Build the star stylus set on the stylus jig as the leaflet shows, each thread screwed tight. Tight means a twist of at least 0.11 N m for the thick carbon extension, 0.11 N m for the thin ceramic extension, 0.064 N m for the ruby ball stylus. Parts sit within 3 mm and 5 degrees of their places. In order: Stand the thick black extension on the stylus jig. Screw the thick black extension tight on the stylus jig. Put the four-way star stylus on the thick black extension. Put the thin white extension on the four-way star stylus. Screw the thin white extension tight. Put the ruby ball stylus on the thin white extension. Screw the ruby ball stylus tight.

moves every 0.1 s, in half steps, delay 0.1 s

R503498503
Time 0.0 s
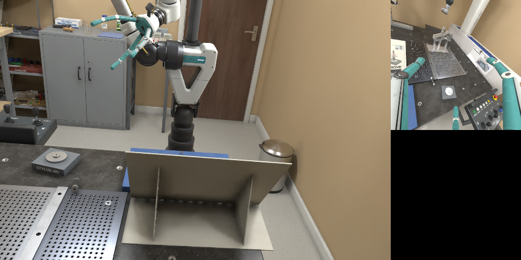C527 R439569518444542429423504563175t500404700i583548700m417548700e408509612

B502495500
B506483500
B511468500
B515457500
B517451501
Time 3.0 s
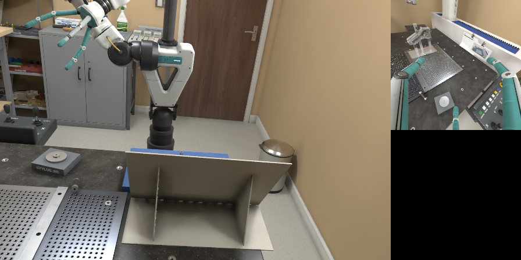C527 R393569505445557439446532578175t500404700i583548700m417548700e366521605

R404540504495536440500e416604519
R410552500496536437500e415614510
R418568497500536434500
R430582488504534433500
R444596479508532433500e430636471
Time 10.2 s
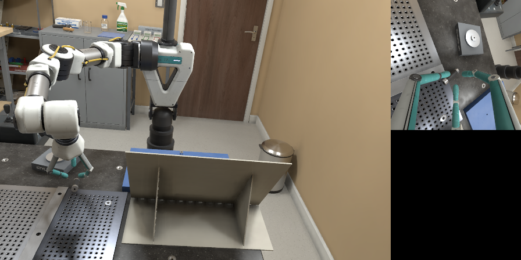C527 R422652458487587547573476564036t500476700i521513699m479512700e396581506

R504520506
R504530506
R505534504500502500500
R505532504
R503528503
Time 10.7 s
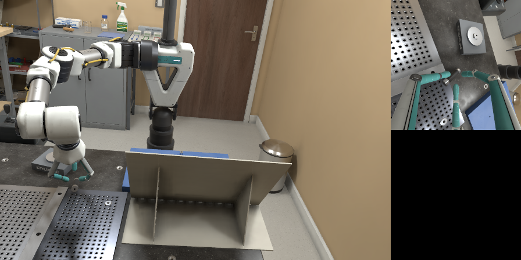C527 R422657458487587547573476564033t500477700i520511699m480511699e396583506

R502526505
R501524503
R501522503
R501516503
hold
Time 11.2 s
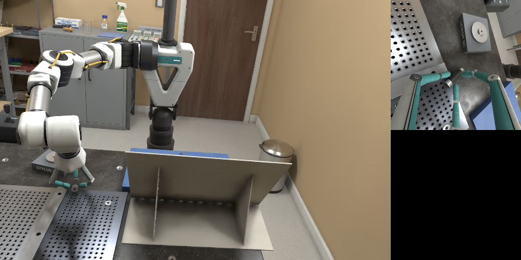C527 R422662458488587548574476563033t500477700i520511699m480511699e396586506

R500506504
Rt500496501
Rt500503501i495497500m505497500
Rt500509501i490495500m509494500
Ri490494500m510494500
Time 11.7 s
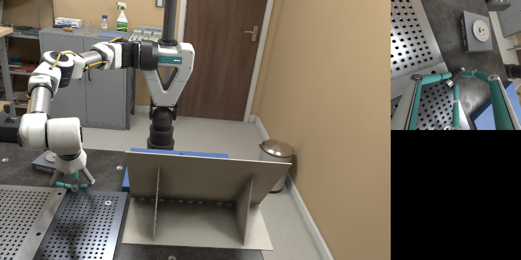C527 R423664458488587547574476563029t500481699i519511699m481511699e397587506

Rt500502498i496498498m504497498
Rt500505496i494496496m509493495
Rt500507496i492496495m511492494
R501498503i494497498m510493496
Rt500505498i496499499m507494497
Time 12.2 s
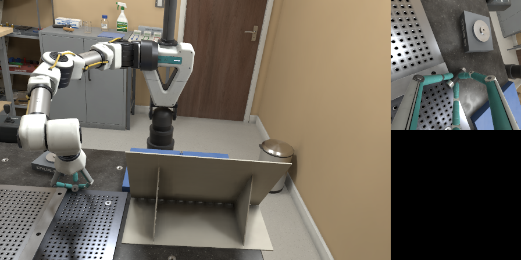C527 R422665458488587548574476563017t500485698i512507698m486509699e396587506

Rt500505499
hold
Rm507493497
hold
R503496503
R502490505496500499500
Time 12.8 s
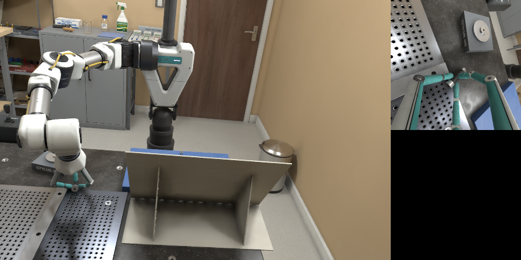C527 R422664458488587548574476563017t500485699i512507698m486509699e397587506

R501480509493500497500
R499468513488498493500t500506498i497499500m506492497
R495460518484496492500i499499500
R494452521480494486500
R495448526475492482500t500507498i500499500m507491497
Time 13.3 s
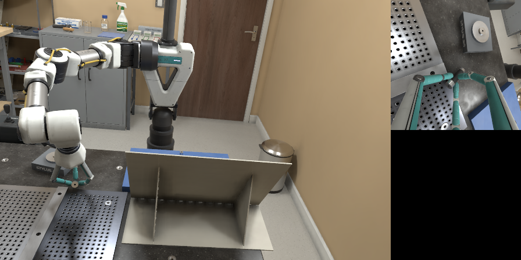C527 R422661459490590543572477565016t500485699i510506698m486508699e390584509

R492446531470488478500
R488446536467484475500t500509497i498498499m509490495
R482448542465482474500t500510497i497497499m511489495
R473450548465482474500
R464456555464482476500m510488495
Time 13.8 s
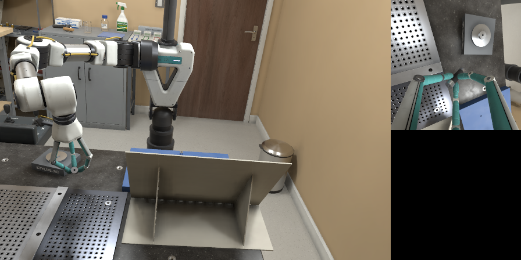C527 R421653463499597525564481574015t500485699i510506697m486508699e370579522

R455458562462482475500i498498499
R446462569462482477500
R437466575461482479500
R433468580463482479500i499499500m510488495
R430472583462482481500
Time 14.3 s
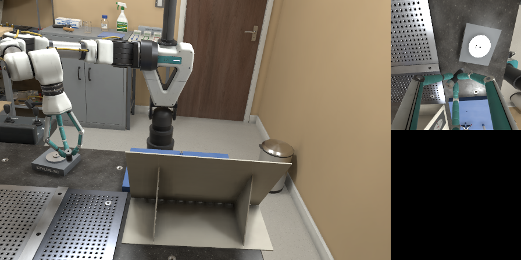C527 R413645472515599499552493585015t500485699i509505697m486508699e348583548

R429476580462482481500
R432480579460482483500
R437490570460482483500e472566680
R447500561459482484500e487570668
R464512544466486489500
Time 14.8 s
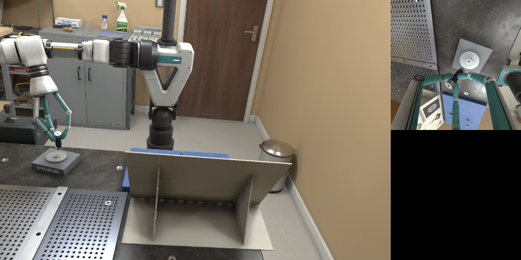C527 R399640486529592475541511591015t500485699i510505698m486508699e335594584

R481518527473490492500i500499500m510487495
R492514514483494494500
R500508506
hold
hold
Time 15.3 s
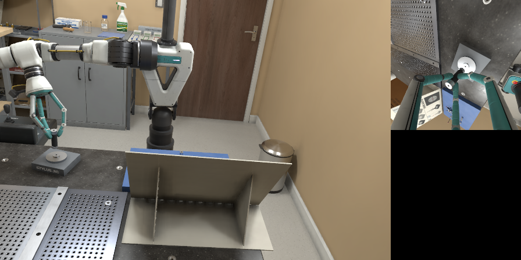C527 R394642492538583460535527590015t500485699i510506698m486508699e335602602

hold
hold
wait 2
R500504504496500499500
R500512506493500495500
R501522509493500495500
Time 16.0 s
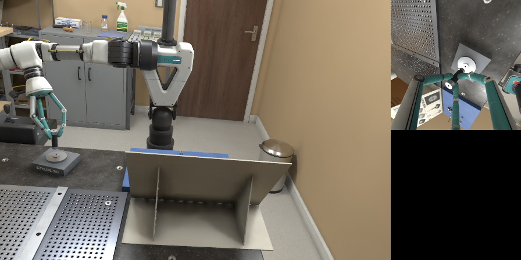C527 R394642492539583459535528589015t500485699i510506698m486508699e335602603

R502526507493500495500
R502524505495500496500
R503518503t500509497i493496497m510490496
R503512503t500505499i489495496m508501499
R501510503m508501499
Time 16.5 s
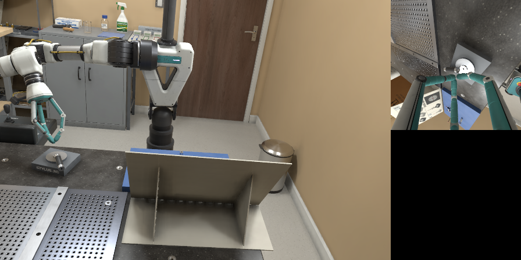C527 R394647493542579456536531588001t500493696i506503696m493499695e336604608

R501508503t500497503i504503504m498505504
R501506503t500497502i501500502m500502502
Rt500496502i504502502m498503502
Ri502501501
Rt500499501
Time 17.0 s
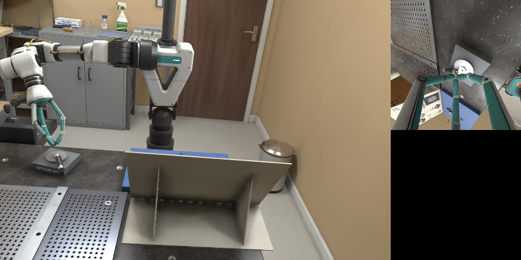C527 R394649493542579456536531588005t500490699i507504699m492504699e336604609

hold
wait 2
R504494501509500505500t500495500i505503500m495503501
R505490498517502511500t500489500i510505500m490506501
R507486492527502519500t500487500i512506500m488507500
R511484487534504524500i508504500
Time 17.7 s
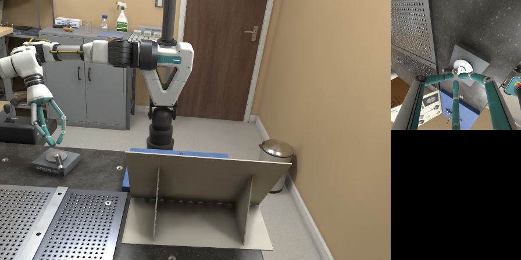C527 R394649493540582458535528589018t500484700i513508700m487507700e335603606

R515486482539504528500
R518488481541506528500m499501500
R519492477542506529500
R519494477542506529500
R520496476542506531500
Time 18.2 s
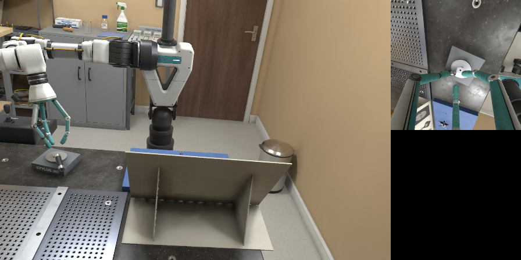C527 R395648491523595481535510593036t500476700i521512700m479512699e335593581

R523498474540506530500
R523500474539506532500e553458366
R523502474539506532500e562460370
R521502472539504532500e572462373
R521504472539504532500e578472378
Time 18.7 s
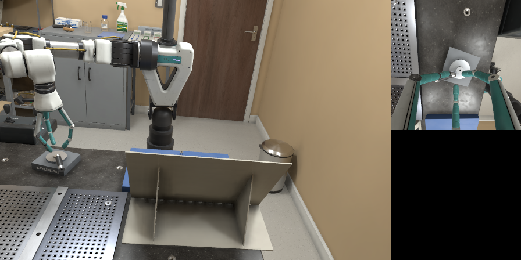C527 R397649487503600509539490592036t500476700i521512700m479512699e344584553

R523506472539506532500e584474386
R524508475539506532500e590476393
R525508473537504533500e598468398
R523508472537504533500e610464401
R521506472537504533500e617474405
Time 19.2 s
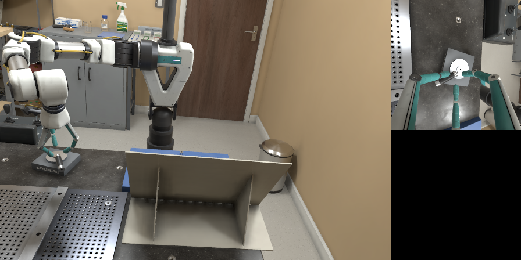C527 R400650484485593534545476586036t500476700i521512700m479512699e362578529

R521508474537504533500e626480411
R519510477534504530500e623486425
R516508480527502525500e616482437
R511502487515502516500e580488460
Re545492478
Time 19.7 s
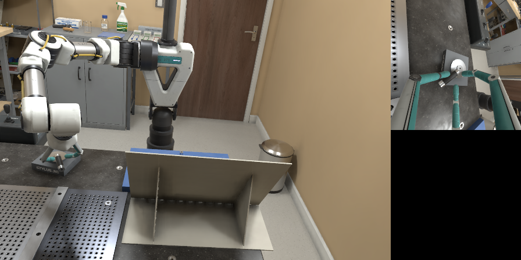C527 R403652479467575557554465577036t500476700i521512700m479512699e386573512

R502496501500500504500
hold
hold
hold
R501498503
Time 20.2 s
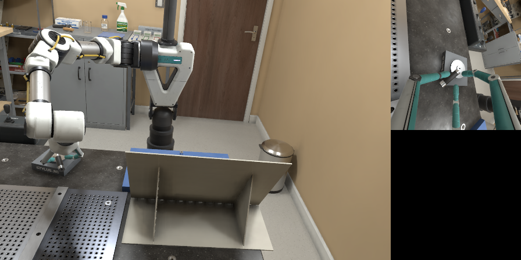C527 R403651478463570561556465575036t500476700i521512700m479512699e391571510

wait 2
R501504503502500501500
R503512503506500502500
R504524501507500505500
R504532501509500505500e532526482
R502532501509502505500e536528479
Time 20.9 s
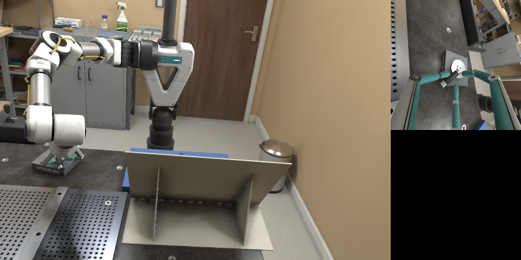C527 R403653478463569562556464574036t500476700i521512700m479512699e393573509

R501530503509500505500
R502524501
R504518501505500504500
R503512503
hold
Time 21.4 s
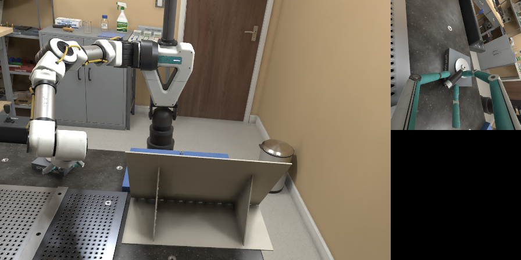C527 R403659478460564566558461572036t500476700i521512700m479512699e398577506

hold
hold
Rt500503500i497499500m501498501
Rt500509500i492496500m506496501
Rt500512500i489494500m509493500
Rt500502499i498499499m502498499
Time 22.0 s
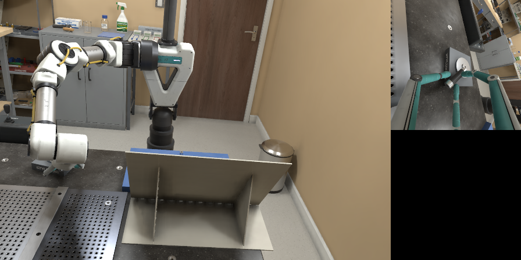C527 R403660478460563567558461571029t500479700i518511700m482511700e399578506

Rt500503498i494496497m504497497
Rt500505497i491495496m507496496
Ri491494497
Rt500506498i490494497m507496498
Ri489493497m508495498
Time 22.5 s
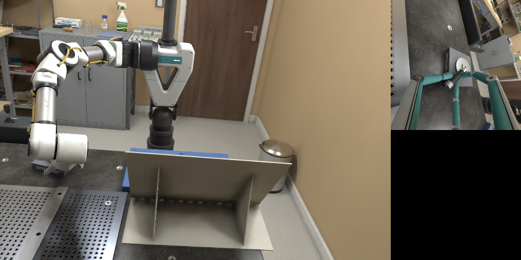C527 R403660478460563567558461571021t500484699i516510699m486508698e399578506

Rt500507498i488493496m509494497
Rt500508498i487492496m510493497
Rt500509498i486492496m511493496
Rm511492496
R500494504497500497500i487493496
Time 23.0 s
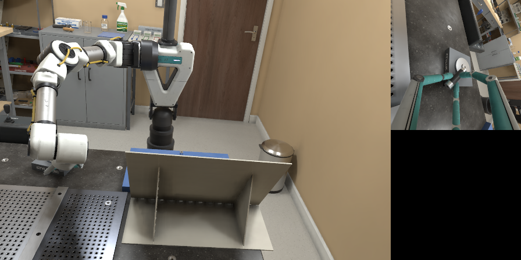C527 R403660478460563567558461571019t500485698i515509699m487509699e399578506

R498486506493500495500
R497474507484500492500
R495460513475500486500
R494452517468500483500t500505498i496498498m507494497
R493450519461500479500t500506498i498499499m508493497
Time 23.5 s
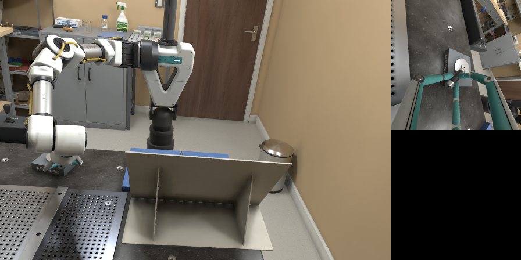C527 R403658478462567564557463573016t500485699i511507698m487509699e393574509

R492454521457502477500t500507497i498499499m509491496e390464576
R494456521456502475500t500509497i495498498m510490495
R491460522456502475500i494497498m511489495
R491462522458502475500
R491466524457502477500i495497499
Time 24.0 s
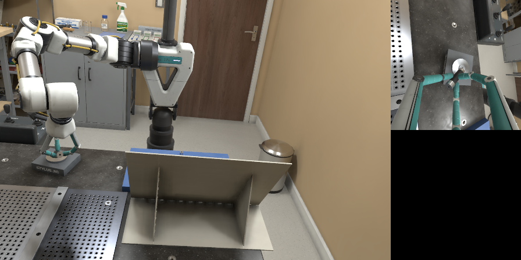C527 R402650480475588539553478582015t500485698i510506697m487508699e371565525

R491470524458502475500m510489495e399530603
R489472528458502475500e403552604
R487474529456502475500e405562614
R483478532457502477500i496498499m510488495
R483482532455504477500
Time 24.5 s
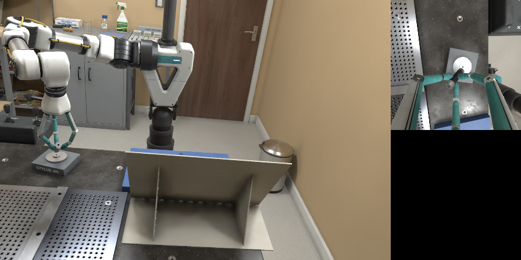C527 R400645483491599511551495586015t500485698i510506698m487508699e351570546

R482486536458502475500
R481490538458502475500
R481494540458502475500t499509497i498498499
R481498540456502475500
R481500540456502475500
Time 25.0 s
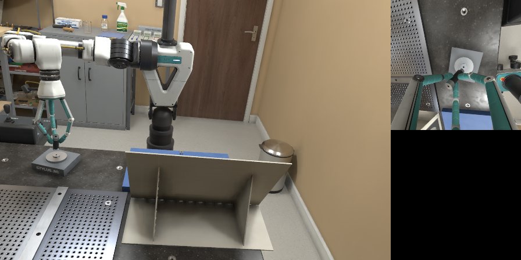C527 R397643488508598480553512584015t500485698i510506698m486507699e337588571

R482504536456502475500e500642647
R487508529459502478500e514630633
R492510521465502480500t499509497i499499499e524614612
R497508514475500486500
R499504508486500492500
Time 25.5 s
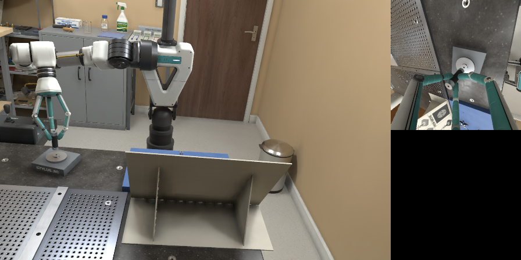C527 R394644492524585453558527577016t500485698i510506698m486507699e337614599

hold
hold
hold
hold
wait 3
R504504501t499509497i499498500m511488494
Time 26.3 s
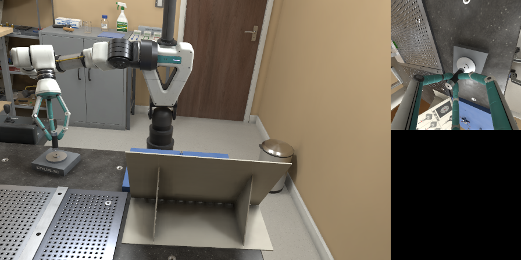C527 R394644493526581448559529575016t500485698i510507697m486507699e338619604

R506512502
R506518502
R504518501
R504512501
hold
